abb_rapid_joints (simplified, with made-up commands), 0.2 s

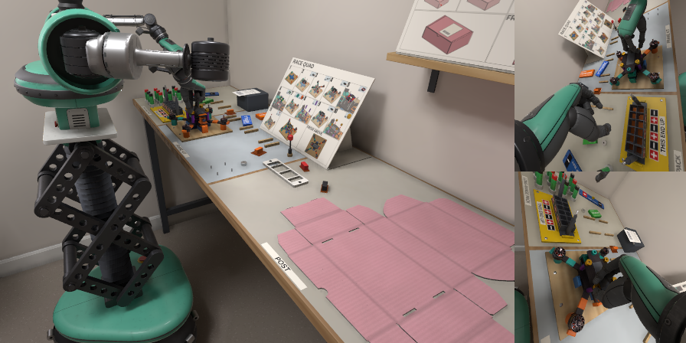R joints 90 29 -100 123 49 -60 59, 360 74 94, 0 0 -100, 68 73 0, 5, tips 15 37 123, 24 57 125, 6 58 124, -10 40 61, -21 40 55. L joints 71 102 -67 118 117 -58 -41, 383 353 185, 1 0 -100, -64 77 0, 21, tips 15 -22 125, 16 -72 125, 6 -44 75, -10 -40 66, -21 -39 60. Torso joints 293. Base. Camera 2 -1163 494, 40 79 -47, 89 -46 -1
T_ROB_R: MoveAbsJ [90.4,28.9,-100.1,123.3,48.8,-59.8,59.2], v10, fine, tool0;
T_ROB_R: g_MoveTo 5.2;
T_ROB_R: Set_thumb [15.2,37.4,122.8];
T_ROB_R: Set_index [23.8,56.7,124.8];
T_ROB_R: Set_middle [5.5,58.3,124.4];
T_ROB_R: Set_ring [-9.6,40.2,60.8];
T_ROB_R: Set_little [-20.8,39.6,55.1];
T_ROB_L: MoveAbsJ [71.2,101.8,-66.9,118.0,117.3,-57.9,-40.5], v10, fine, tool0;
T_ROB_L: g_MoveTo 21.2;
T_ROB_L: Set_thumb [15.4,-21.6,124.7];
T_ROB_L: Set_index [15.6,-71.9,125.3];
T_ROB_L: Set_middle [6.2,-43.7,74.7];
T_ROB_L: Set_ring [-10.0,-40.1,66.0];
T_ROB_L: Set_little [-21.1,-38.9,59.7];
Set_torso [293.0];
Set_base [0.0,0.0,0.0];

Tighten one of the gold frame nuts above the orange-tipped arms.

T_ROB_R: MoveAbsJ [87.5,22.7,-98.5,123.7,41.3,-77.9,82.5], v150, fine, tool0;
T_ROB_R: g_MoveTo 0.0;
T_ROB_R: Set_thumb [15.8,49.1,119.2];
T_ROB_R: Set_index [22.6,51.4,122.9];
T_ROB_R: Set_middle [5.5,51.4,121.4];
T_ROB_R: Set_ring [-9.7,40.3,58.5];
T_ROB_R: Set_little [-20.6,39.6,53.6];
T_ROB_L: MoveAbsJ [71.3,101.7,-66.8,117.9,117.4,-58.0,-40.5], v10, fine, tool0;
T_ROB_L: g_MoveTo 20.7;
T_ROB_L: Set_thumb [15.5,-21.6,124.8];
T_ROB_L: Set_index [15.5,-70.9,125.4];
T_ROB_L: Set_middle [5.4,-43.8,75.2];
T_ROB_L: Set_ring [-10.1,-40.1,66.5];
T_ROB_L: Set_little [-20.8,-38.9,59.7];
Set_base [0.1,0.0,0.0];
